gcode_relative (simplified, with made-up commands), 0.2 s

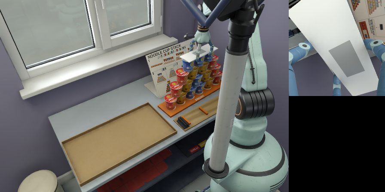R 485 -223 330, 0 1 -100, 56 -83 -1, 103, tips 0 -57 147, 54 32 147, -51 29 147. Base. Camera -333 659 1014, 65 -39 -65, -55 -84 -4

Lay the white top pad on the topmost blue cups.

G91 G1 X0.0 Y0.0 Z0.0 A0.0 B0.0 C0.0 S109.7
M100 (thumb) 0.0 -2.3 0.0
M100 (index) 8.6 4.3 -0.7
M100 (middle) -3.2 2.8 0.1
